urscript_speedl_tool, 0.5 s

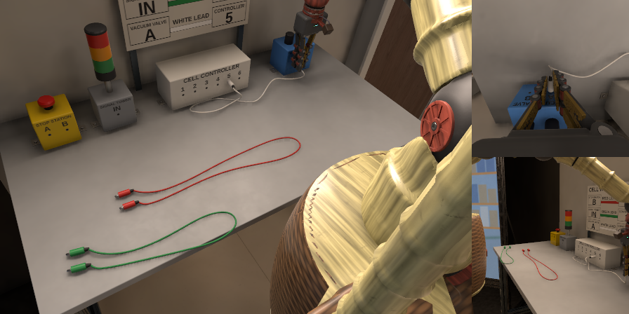R 266 665 1073, -1 100 1, -85 0 -52, 13. Base. Camera 729, 5 73 68, 100 -7 0

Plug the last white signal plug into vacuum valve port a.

speedl(in_tool([-0.001, 0.000, 0.003, 0.00, 0.00, 0.00]), a=5)
rq_move(255)
set_base([0.000, 0.000, 0.000])
